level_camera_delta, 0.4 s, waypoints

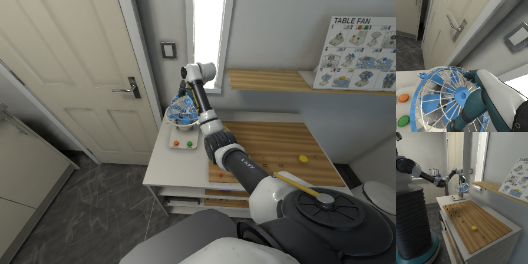R -51 459 631, 0 100 0, -67 0 74, 96, tips 15 -19 119, 21 114 120, 5 114 122, -13 113 119, -28 104 103. Base. Head -26 47. Camera 705, 0 74 67, 100 -1 0

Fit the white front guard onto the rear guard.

R463500509501488500500t499510502i499487505m501492502r501502499l500500500 B500500500
